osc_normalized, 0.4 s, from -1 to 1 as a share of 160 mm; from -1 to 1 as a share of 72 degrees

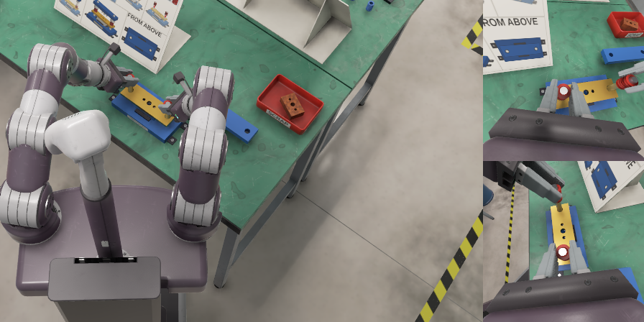R 479 -128 123, 43 53 -73, 78 -63 1, 25. L 569 -20 125, 39 -60 -70, -84 -54 0, 25. Base. Camera -513 -110 1802, 43 -12 -89, -5 -99 11

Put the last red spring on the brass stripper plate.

[0.000, 0.000, -0.210, 0.000, 0.000, 0.000, 0.99, 0.002, -0.001, -0.218, 0.000, 0.000, 0.000, 0.68, 0.000, 0.000, 0.000]
